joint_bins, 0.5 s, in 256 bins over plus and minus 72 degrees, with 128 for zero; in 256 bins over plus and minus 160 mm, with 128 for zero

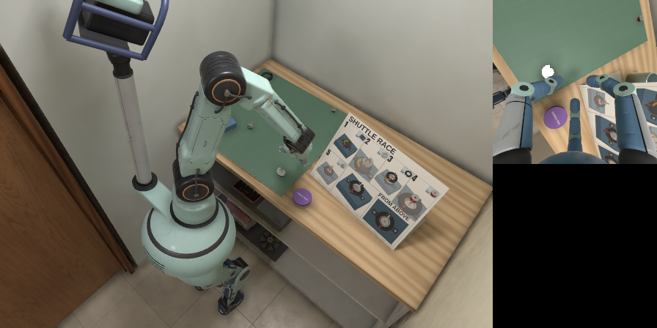R joints 33 7 135 60 35 -33, 371 -117 164, 42 25 -87, 62 -78 7, 42, tips 0 -29 147, 25 15 147, -25 15 146. Torso joints 296. Base. Camera -386 -577 1281, 43 40 -81, 69 -73 0

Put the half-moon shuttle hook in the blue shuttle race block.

99 139 122 48 118 237 77 128 128 128 128 128 128 128 128 128 128 128 128 128
